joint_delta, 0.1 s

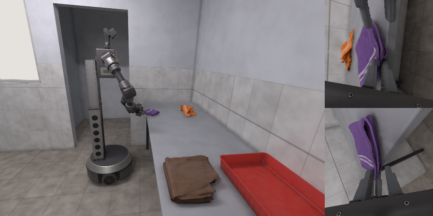R joints 34 37 -114 88 37 -8 -40, 412 -126 40, 59 66 -47, -31 -35 -88, 25. L joints 23 4 -109 64 57 -32 -42, 436 -45 22, 84 -36 -41, -37 16 -91, 9. Torso joints 935. Base. Camera 186 -1798 638, 25 92 -30, 97 -24 4

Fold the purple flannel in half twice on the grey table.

R491547487537521518481500 L500500500501501500499496 B500500500
